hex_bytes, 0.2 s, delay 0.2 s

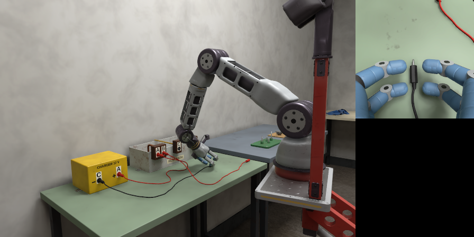R 167 453 1430, 57 72 41, 58 1 -82, 20, tips 18 -18 131, 18 18 131, -18 18 131, -18 -18 131. Base. Camera 481, 0 15 99, 100 3 0

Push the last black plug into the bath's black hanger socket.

7C57F684A8317EC7E7D6B800800800800800800800800800800800800800800800
